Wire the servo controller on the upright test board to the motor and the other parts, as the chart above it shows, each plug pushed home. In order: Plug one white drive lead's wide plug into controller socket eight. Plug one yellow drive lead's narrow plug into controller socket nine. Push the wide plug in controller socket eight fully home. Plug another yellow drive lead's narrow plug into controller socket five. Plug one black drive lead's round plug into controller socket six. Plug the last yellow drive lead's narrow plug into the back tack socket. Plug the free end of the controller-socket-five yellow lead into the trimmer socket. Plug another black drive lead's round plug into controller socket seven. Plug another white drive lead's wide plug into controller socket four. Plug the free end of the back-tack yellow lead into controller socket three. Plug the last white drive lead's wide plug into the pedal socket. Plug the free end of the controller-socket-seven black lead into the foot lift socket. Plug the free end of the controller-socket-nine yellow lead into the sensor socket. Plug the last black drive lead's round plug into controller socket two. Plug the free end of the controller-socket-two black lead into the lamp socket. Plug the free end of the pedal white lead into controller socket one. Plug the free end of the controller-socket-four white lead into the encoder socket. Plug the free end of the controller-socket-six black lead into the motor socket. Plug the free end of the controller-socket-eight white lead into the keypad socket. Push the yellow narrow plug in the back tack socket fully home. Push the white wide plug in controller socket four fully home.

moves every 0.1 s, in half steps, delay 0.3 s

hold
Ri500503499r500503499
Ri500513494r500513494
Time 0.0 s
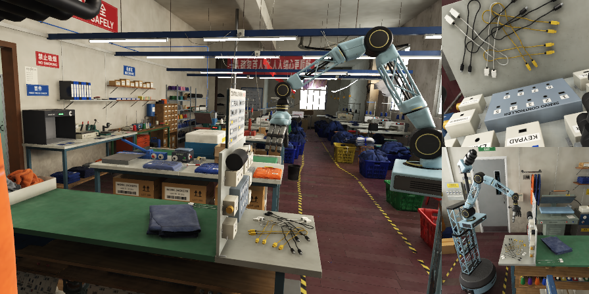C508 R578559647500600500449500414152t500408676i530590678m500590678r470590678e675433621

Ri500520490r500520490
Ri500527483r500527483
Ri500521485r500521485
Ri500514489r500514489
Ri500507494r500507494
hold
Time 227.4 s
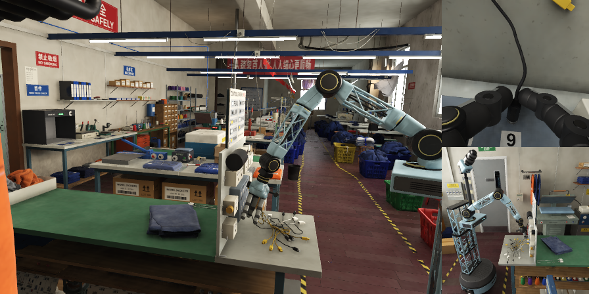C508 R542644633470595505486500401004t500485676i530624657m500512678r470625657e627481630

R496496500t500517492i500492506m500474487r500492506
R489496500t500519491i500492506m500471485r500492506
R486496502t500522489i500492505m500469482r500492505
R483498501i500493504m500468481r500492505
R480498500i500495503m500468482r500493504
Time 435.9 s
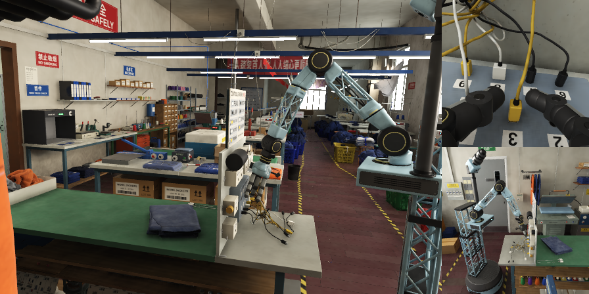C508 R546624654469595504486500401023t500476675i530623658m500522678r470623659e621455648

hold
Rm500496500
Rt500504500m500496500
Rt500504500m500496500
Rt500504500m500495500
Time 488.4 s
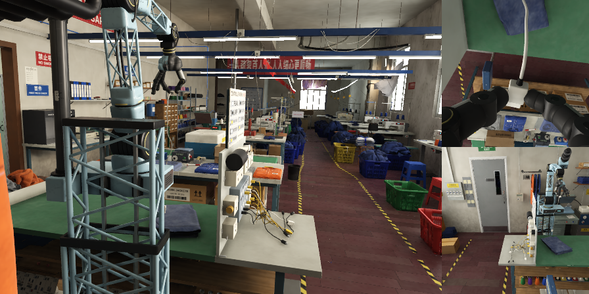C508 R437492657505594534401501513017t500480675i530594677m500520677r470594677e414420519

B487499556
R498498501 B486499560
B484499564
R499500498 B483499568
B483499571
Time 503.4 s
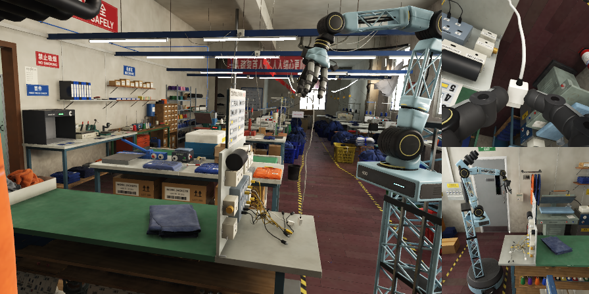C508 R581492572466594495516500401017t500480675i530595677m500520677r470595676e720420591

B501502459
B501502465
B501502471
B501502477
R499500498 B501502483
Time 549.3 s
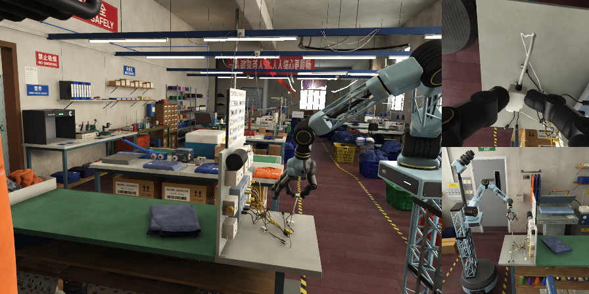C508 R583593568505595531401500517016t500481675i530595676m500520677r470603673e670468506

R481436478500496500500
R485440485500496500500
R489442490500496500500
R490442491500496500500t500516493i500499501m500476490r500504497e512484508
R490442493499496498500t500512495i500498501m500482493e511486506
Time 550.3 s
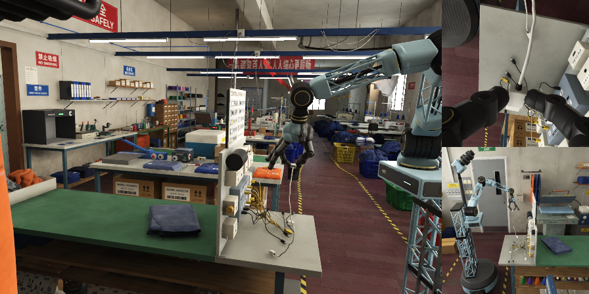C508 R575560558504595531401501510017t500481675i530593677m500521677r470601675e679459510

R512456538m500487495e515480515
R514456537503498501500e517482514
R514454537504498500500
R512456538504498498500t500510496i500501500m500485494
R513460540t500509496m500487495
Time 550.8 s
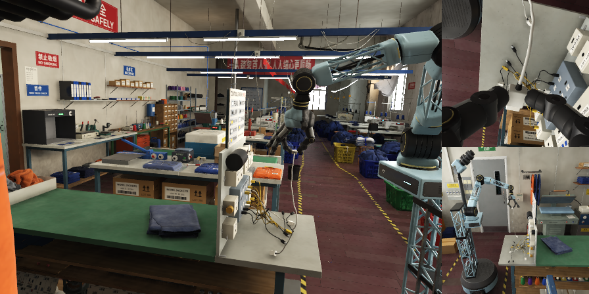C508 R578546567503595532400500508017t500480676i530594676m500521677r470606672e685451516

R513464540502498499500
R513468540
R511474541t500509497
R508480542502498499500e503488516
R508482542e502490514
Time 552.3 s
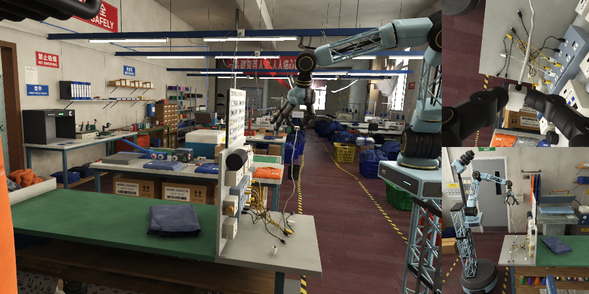C508 R586526599501594534400500503017t500480676i530595676m500521677r470607671e690437534

hold
hold
R501500502
hold
hold
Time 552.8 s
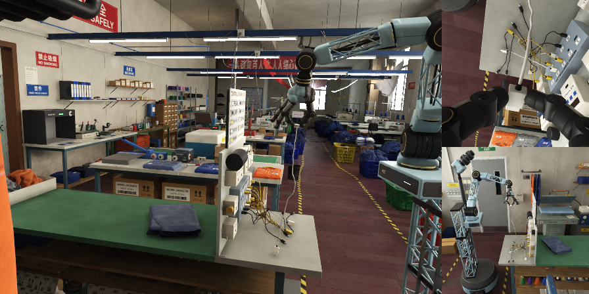C508 R587525602502594535400501503017t500480676i530595676m500521677r470607671e690437535

hold
hold
hold
hold
hold
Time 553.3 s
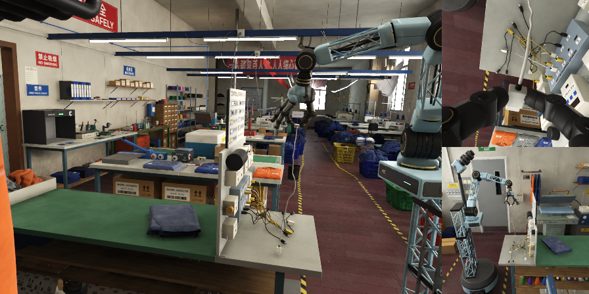C508 R587525602502594535400501503017t500480676i530595676m500521677r470607671e690437535

hold
hold
hold
hold
hold
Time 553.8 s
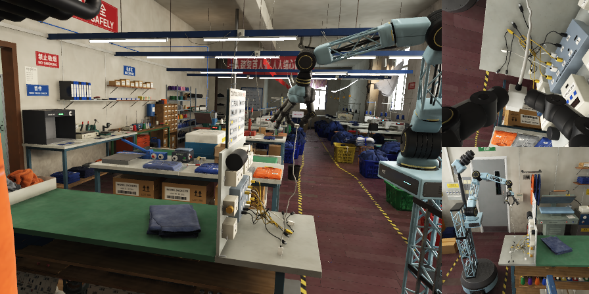C508 R587525602502594535400501503017t500480676i530595676m500521677r470607671e690437535

hold
hold
hold
hold
hold
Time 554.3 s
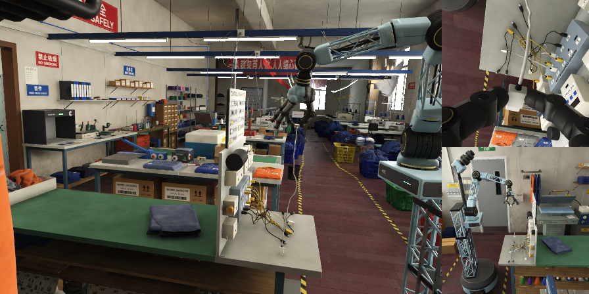C508 R587525602502594535400501503017t500480676i530595676m500521677r470607671e690437535

hold
hold
hold
hold
hold
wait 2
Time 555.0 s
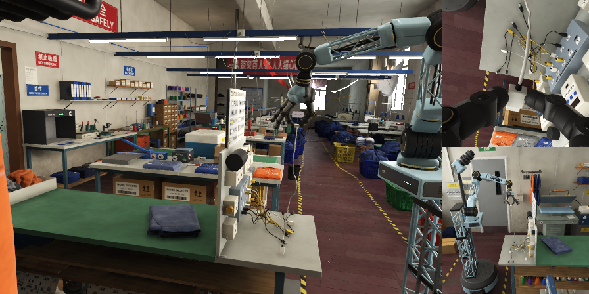C508 R587525602502594535400501503017t500480676i530595676m500521677r470607671e690437535

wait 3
R503498501498500501500
R508498503496500502500
R516498506494500501500
R521496508494500501500
R527494512491502500500
R532494512489502500500
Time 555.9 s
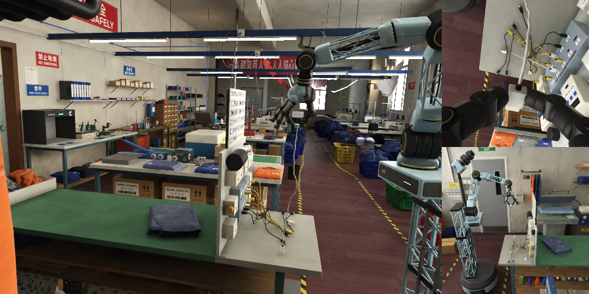C508 R588525603501594533400500503017t500480676i530595676m500521677r470607671e692435537

R535494515487502501500
R540494515487502501500
R538494516487502499500
R536494517487502499500
R531494521487502501500t500510496m500485494
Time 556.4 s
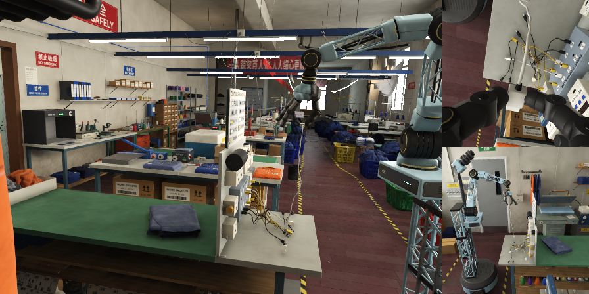C508 R596524606501597524400500504017t500480676i530595676m500521677r470607671e700429546

R530496524489502500500t500509497m500487495
R527496527488500499500
R521496532487500499500
R517496538487500501500t500510496m500485494
R518498540489502500500t500509497m500487496
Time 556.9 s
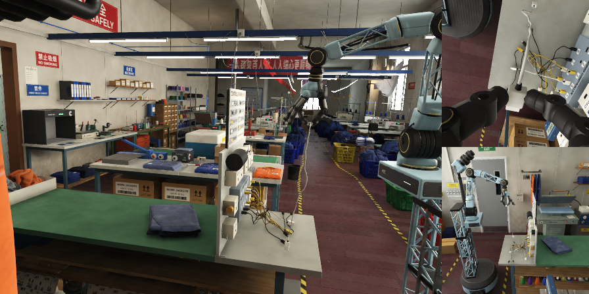C508 R605522611500599513400499505017t500480676i530595676m500520677r470607671e707424557

R514498537489500500500
R512498538489500500500
R514498542489500500500m500487495
R516498541487500501500
R513498540487500501500
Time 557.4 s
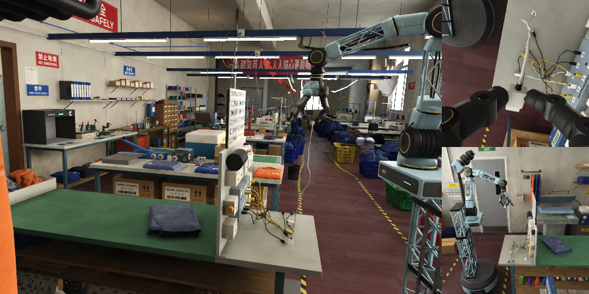C508 R609522620499600502400499505017t500480676i530595676m500521677r470607671e708421568

R513498540489500500500
R513498540488500499500
R515498539489500500500
R513498540489500500500
R513498536489500500500
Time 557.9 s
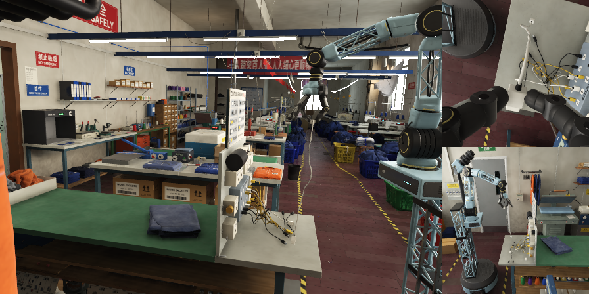C508 R612521630499600492400499505017t500480676i530595676m500520677r470607671e709419579

R511498530489500500500
R509500525492500501500
R505500515
R502498510497500499500
R502498504
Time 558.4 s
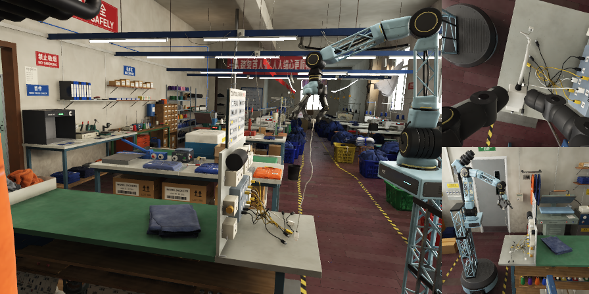C508 R616521640499598481400500505017t500480676i530595676m500520677r470607671e711419596

hold
hold
hold
hold
hold
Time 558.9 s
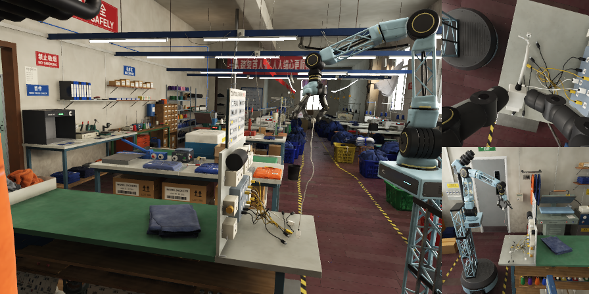C508 R617521642499598479400500505017t500480676i530595676m500520677r470607671e712419599

hold
R500500500
hold
hold
hold
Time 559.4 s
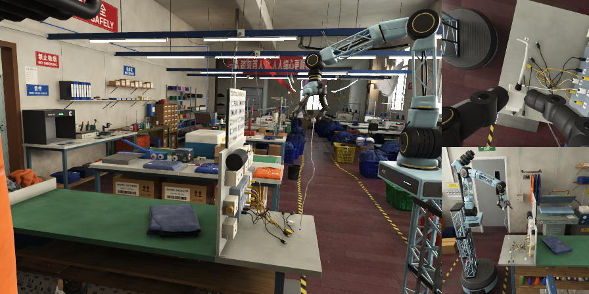C508 R617521642499598479400500505017t500480676i530595676m500520677r470607671e712419599

hold
R501498502
R502496504498500501500
R502496505
R504494509496502502500
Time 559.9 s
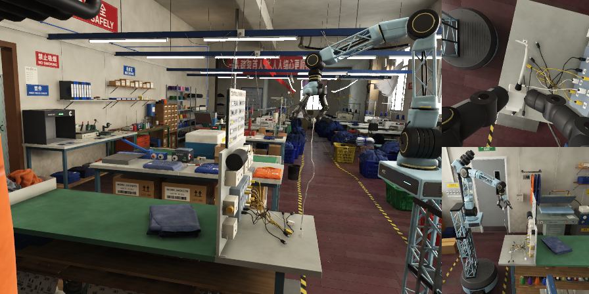C508 R617521642499598479400500505017t500480676i530595676m500520677r470607671e712419599

R505492511496502500500
R505492511496500500500
R505494511496500500500
R505492511496500500500
R505492511496500500500
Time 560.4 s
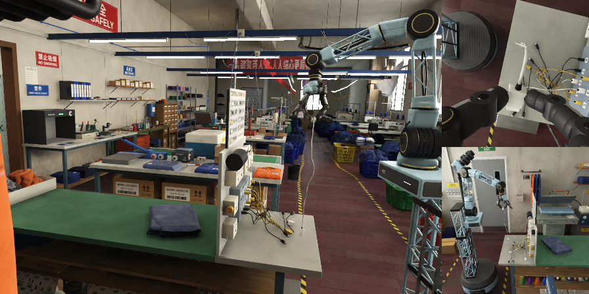C508 R617519643498597477400500506017t500480676i530595676m500520677r470607671e712419600

R505492511496500500500
R503494507496500500500
R502494504
R501496502496500502500
R501496502
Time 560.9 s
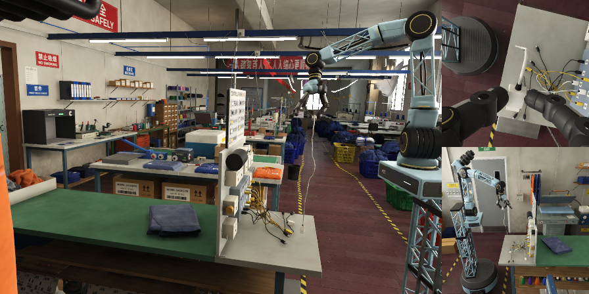C508 R619517646498596473400500506017t500480676i530595676m500520677r470607671e714419605

R503496503496500500500
R502494504e498500505
R502496504497500499500e496500502
R500496500498500501500e500500504
R501496502498500501500e502500505
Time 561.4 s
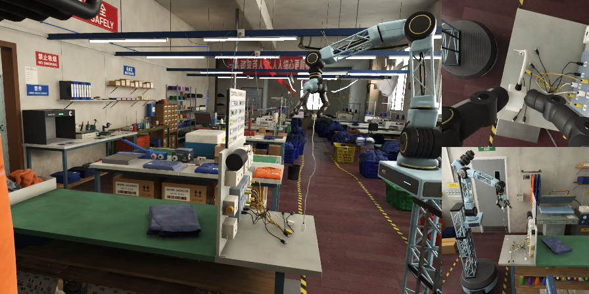C508 R619516647498595469400500506017t500480676i530595676m500520677r470607671e714419608

R502496504498500501500
hold
hold
R502500499
hold
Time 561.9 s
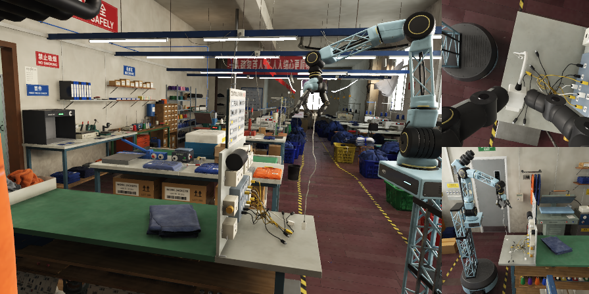C508 R619515648497595468400499506017t500480676i530595676m500520677r470607671e714419608

hold
hold
hold
hold
hold
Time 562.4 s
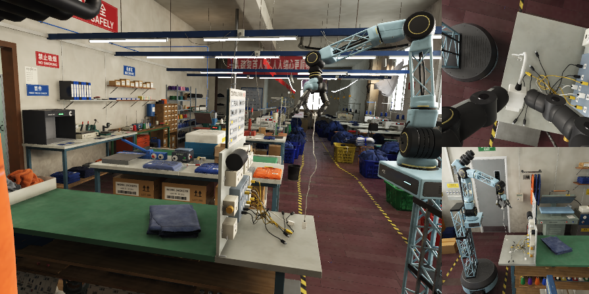C508 R619515648497595468400499506017t500480676i530595676m500520677r470607671e714419608

hold
hold
hold
hold
hold
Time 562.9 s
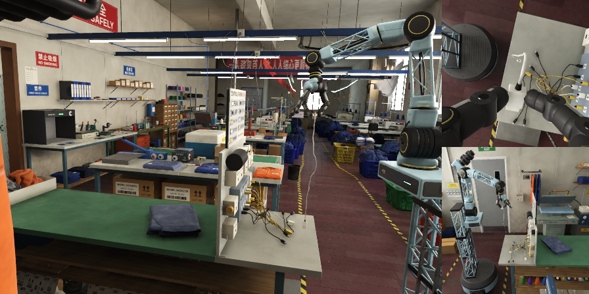C508 R619515648497595468400499506017t500480676i530595676m500520677r470607671e714419608

hold
hold
hold
hold
hold
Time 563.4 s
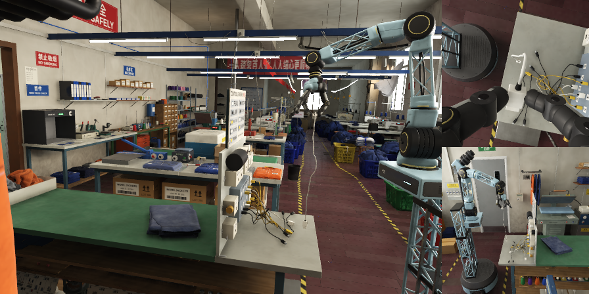C508 R619515648497595468400499506017t500480676i530595676m500520677r470607671e714419608

hold
hold
hold
hold
hold
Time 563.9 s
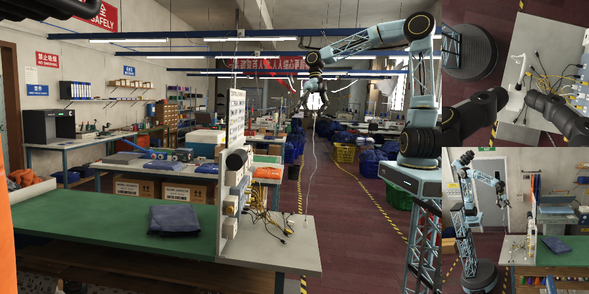C508 R619515648497595468400499506017t500480676i530595676m500520677r470607671e714419608

hold
hold
hold
hold
hold
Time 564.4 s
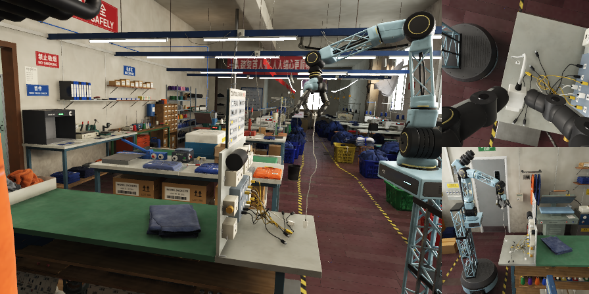C508 R619515648497595468400499506017t500480676i530595676m500520677r470607671e714419608

hold
hold
hold
hold
hold
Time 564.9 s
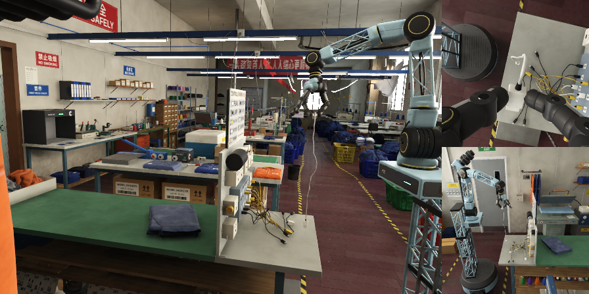C508 R619515648497595468400499506017t500480676i530595676m500520677r470607671e714419608

hold
hold
hold
hold
hold
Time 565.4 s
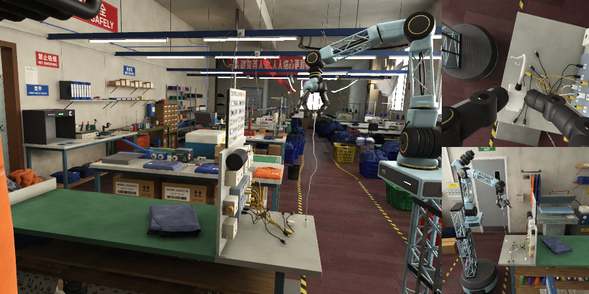C508 R619515648497595468400499506017t500480676i530595676m500520677r470607671e714419608

hold
hold
hold
hold
hold
hold
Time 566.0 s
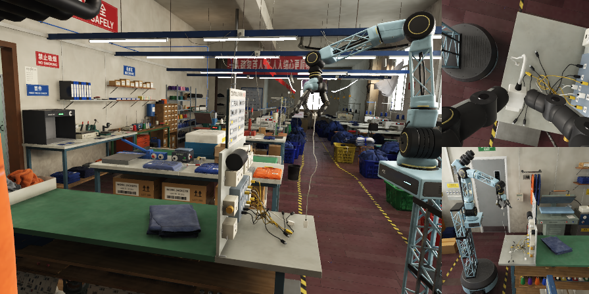C508 R619515648497595468400499506017t500480676i530595676m500520677r470607671e714419608

hold
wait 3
R495500498502494499500
R488502499504484500500
R481504497509472500500
R473506494513460501500
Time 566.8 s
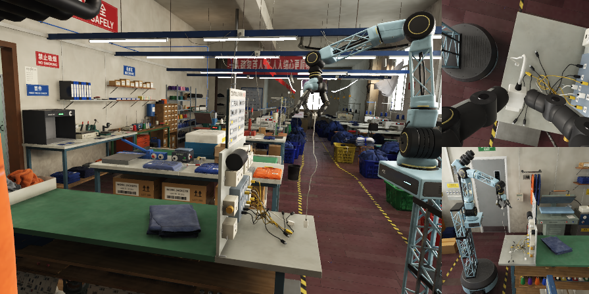C508 R619515648498595468400499506017t500480676i530595676m500520677r470607671e714419608

R467506490519448503500
R463508490522440506500t500512496m500483494e488506527
R464508487521438508500t500514495m500480492e487504515
R465508485517436510500t500516493m500477490e490504507
R466506482516436511500t500518492m500474488e495502502
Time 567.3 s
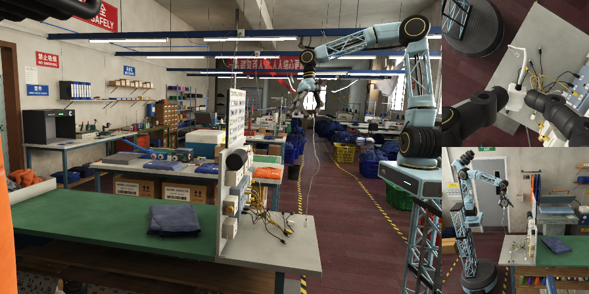C508 R612517646506598482406500465017t500480676i530595676m500520677r470607671e713421619

R467506480514436511500t500520491m500471486e498498495
R471506473510434513500t500521491m500469485e497494473
R472506471507434512500e500494470
R473504468505434511500e502496484
R475502472502436510500e501496482
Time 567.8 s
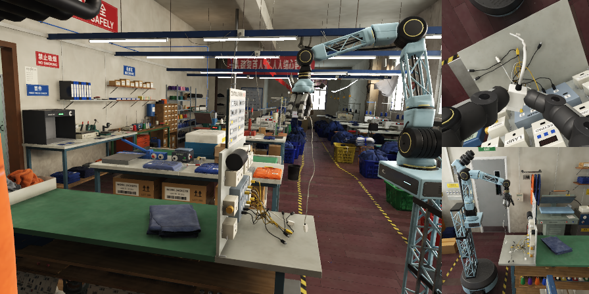C508 R604519643503600498438500421016t500481675i530595676m500520676r470607671e711422621

R482502473501436506500e500500496
R487500466501434502500e496502506
R492498466501434497500e490504513
R494496466499434494500e486506523
R496496465501434493500e484504514
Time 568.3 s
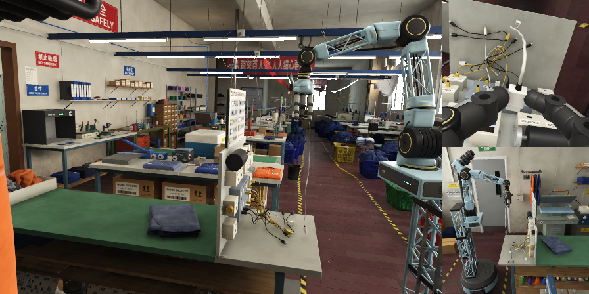C508 R597520634496600500496500400016t500481675i530595676m500520676r470607671e711421617

R500496465505434491500e483504512
R504494463506436489500e483504512
R508494468508436488500e487500490
R511494471512436488500e493496475
R517494469515438489500e500494476
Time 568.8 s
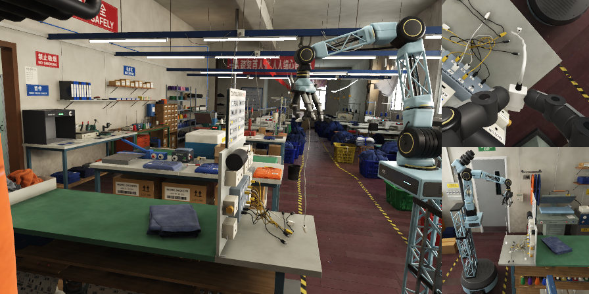C508 R597518624504600503560500420016t500481675i530595676m500520676r470607671e706422621

R518494470516446491500e507494475
R514496477515456494500e509494472
R510498478511468495500e507496475
R506500478507478497500e503496481
R501502482505488498500e498498490
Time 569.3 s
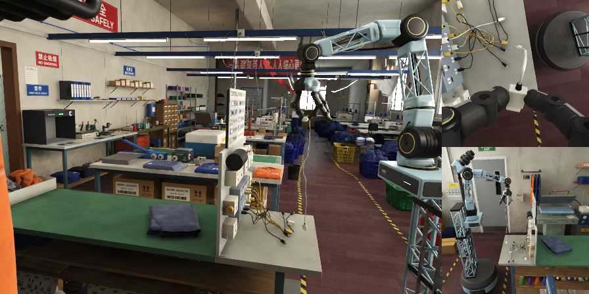C508 R600517617507598518591501458016t500481675i530595676m500520676r470607671e706421616

R499502487504494498500t500518492i500499500m500472488
R499502492t500513495i500498501m500480492r500499500
R500502496502500499500t500508497i500498501m500487496
R501500497r500501499
Ri500501500r500505497
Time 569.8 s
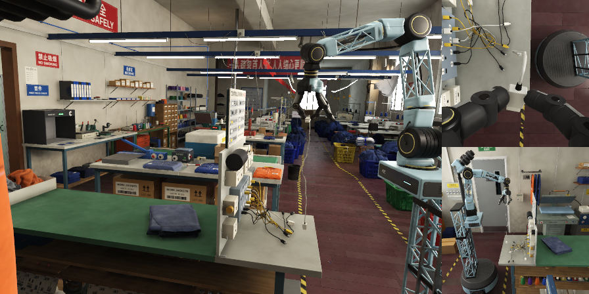C508 R601517613507597525596500473016t500481675i530594676m500520676r470607671e707420612

hold
hold
R500500500500498500500
hold
hold
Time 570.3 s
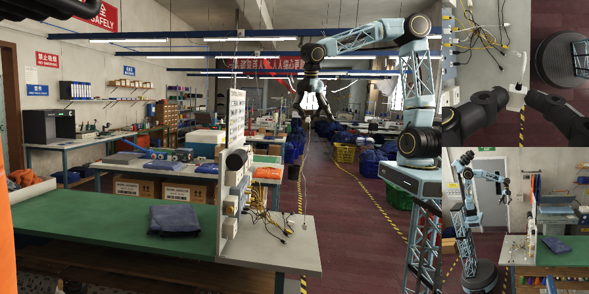C508 R601517612507596525596500473017t500480676i530594677m500521677r470606671e707420612

hold
hold
hold
hold
hold
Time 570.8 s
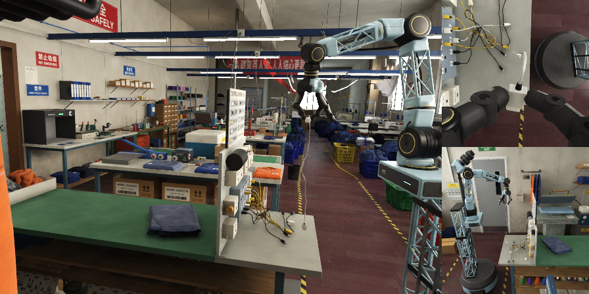C508 R601517612507596525596500473017t500480676i530594677m500521677r470607671e707420612

hold
hold
hold
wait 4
R498504496498502501500
R496508491496502500500
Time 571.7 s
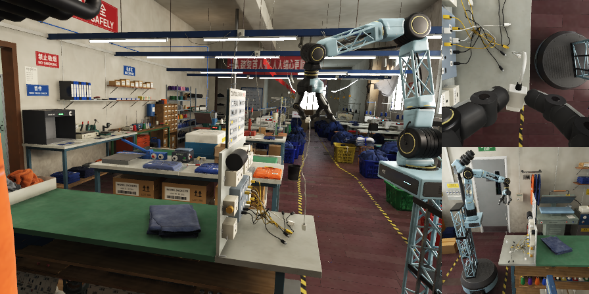C508 R601517612507596525596500473017t500480676i530594677m500521677r470607671e707420612

R493512484492502501500
R490516476490502502500
R488520473488504503500
R486524469486504504500
R485528470487504506500t500510496m500484494
R486532467487504506500t500512495m500481492e485508520
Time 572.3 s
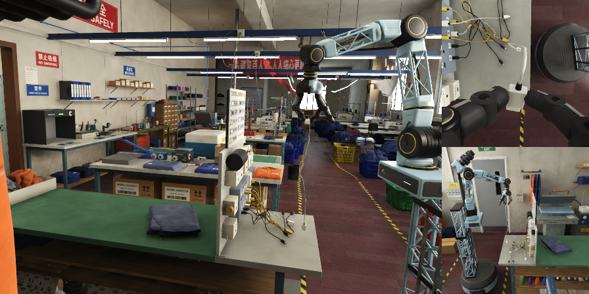C508 R599520608506598519596500471017t500480676i530594677m500521677r470607671e704422617

R484540463485504505500t500514494m500478490e478510525
R484544463485504505500t500516493m500475489e477514536
R490530478489504505500t500519492m500472487e487510530
R499510492t500521491m500469486
hold
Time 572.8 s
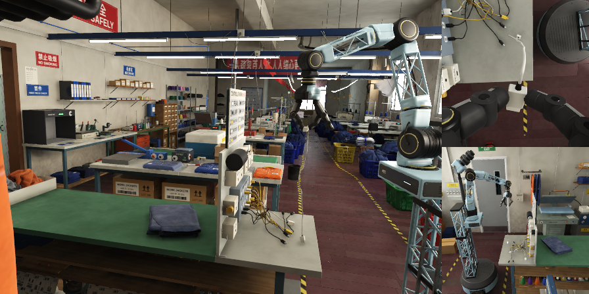C508 R595530599503600507595500468016t500481676i530594677m500520676r470607671e698425625

R499500498t500516494i500499500m500477490
Rt500510496i500497501m500485494r500499501
Rt500508497i500499500m500487496
Rt500509497r500500499
Ri500502499
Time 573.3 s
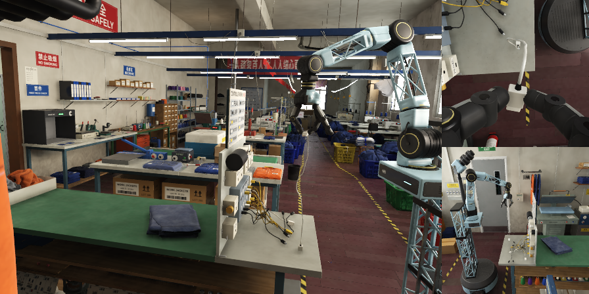C508 R594532596501600504594500466016t500481676i530593677m500520676r470607671e697425627

Rr500499500
Rr500494503
Rm500487495r500492504
hold
Rr500495502
